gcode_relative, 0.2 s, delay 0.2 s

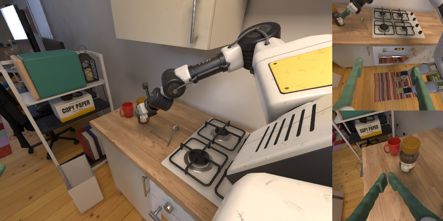R 713 -461 160, 77 -12 -62, -15 -99 0, 3. L 441 27 345, -17 -70 -69, -98 22 1, 124. Camera 169 -67 577, 57 -64 -52, -75 -67 0

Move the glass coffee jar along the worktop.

T1 G91 G1 X11.0 Y-28.4 Z4.1 A-0.1 B0.1 C-4.9 S68.4
T2 G91 G1 X0.0 Y-0.1 Z0.0
